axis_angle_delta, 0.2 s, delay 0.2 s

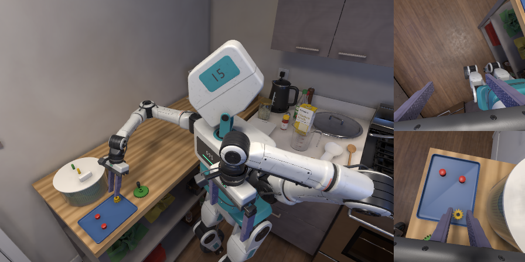R 512 -278 73, 32 13 -94, 38 -92 0, 33. L 265 262 341, 0 0 -100, 0 -100 0, 128. Base. Camera 536 549 919, -42 -70 -57, -85 53 -2

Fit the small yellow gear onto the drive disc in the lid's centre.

right position: 0.0 0.0 -3.6; rotation: -0.24 0.95 -0.20 0.1
left position: 0.0 0.0 0.0
base: 0.0 0.0 0.0
